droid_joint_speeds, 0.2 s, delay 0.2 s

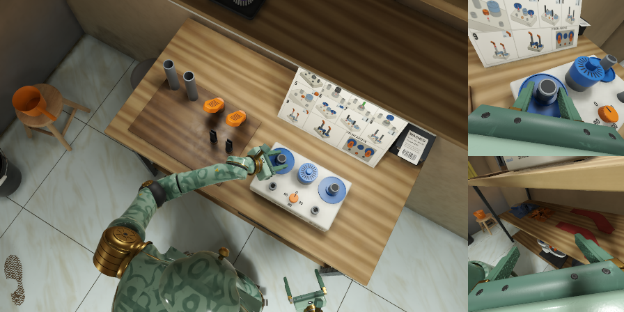R joints -25 21 4 84 132 -53 72, 287 -258 702, 68 63 -37, 70 -71 5, 110. L joints 39 18 -48 90 40 -52 -154, 589 19 897, 65 -50 -57, -61 -79 0, 46. Torso joints 354. Base. Camera 144 -47 2266, 26 15 -95, 51 -86 0

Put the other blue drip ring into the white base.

[0.00, 0.00, 0.00, -0.01, 0.00, -0.01, -0.01, 0.00, 0.07, 0.07, -0.19, -0.06, -0.07, 0.16, 0.12, 0.67, 0.002, 0.000, 0.000, 0.00]
